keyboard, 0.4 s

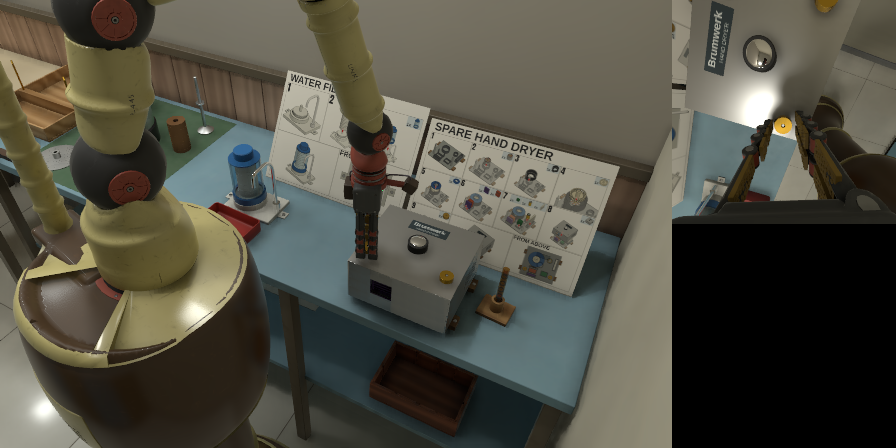R 52 818 850, 1 100 1, -16 1 -99, 36. Base. Camera 969, -1 67 74, 100 2 0

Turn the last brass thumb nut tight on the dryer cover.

> q18 x20
